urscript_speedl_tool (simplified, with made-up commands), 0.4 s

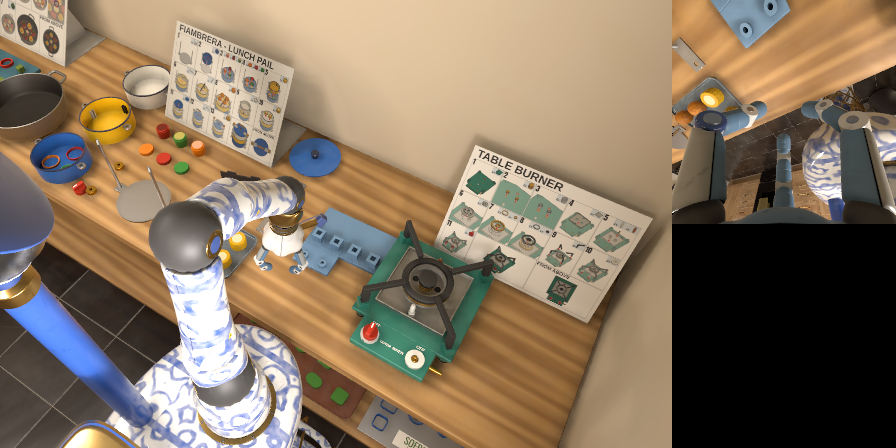R -118 1054 649, -11 99 3, -5 2 -100, 46, tips 0 -31 147, 27 16 147, -27 15 147. Base. Camera 2079, 1 81 58, 100 -1 0

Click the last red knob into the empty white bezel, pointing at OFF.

speedl(in_tool([0.000, 0.000, 0.000, 0.00, 0.00, 0.00]), a=5)
rq_move(173)
set_thumb([0.000, 0.000, 0.000])
set_index([0.000, 0.000, 0.000])
set_middle([0.000, 0.000, 0.000])
set_base([-0.001, 0.221, 0.003])
